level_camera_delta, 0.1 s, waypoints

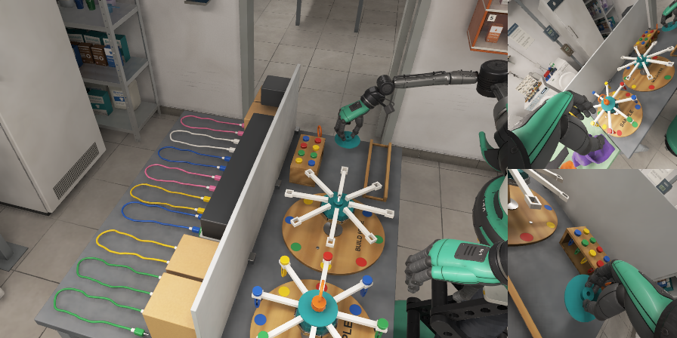R 331 928 1162, -1 100 1, -99 -1 -14, 18, tips 14 27 124, 25 61 126, 6 58 125, -10 40 60, -21 40 54. L 304 606 362, 0 100 0, 79 0 -61, 46, tips 15 -16 125, 21 -77 126, 4 -77 125, -12 -78 122, -28 -80 109. Base. Camera 1023, 0 68 73, 100 1 0

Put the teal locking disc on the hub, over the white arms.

R484447439499501500486t503521494i498488496m500490495r500501498l500501498 L500500500500500499501t500500500i500500500m500501500r500500500l500499500 B500500500
